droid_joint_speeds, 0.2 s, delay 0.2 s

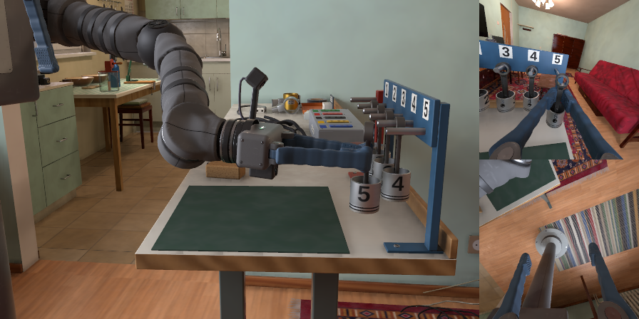R joints 109 37 -84 118 -110 121 -149, 400 -115 1125, 0 0 -100, 19 -98 0, 124. L joints 81 1 -112 52 22 -77 -45, 861 59 1005, 97 24 -7, 24 -97 0, 10. Camera 1047 -579 1165, -49 84 -24, 86 50 -2

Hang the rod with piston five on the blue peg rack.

[0.00, 0.00, 0.00, 0.00, 0.00, 0.00, 0.00, 0.00, 0.00, -0.01, -0.01, -0.06, -0.01, 0.06, -0.01, 1.00]
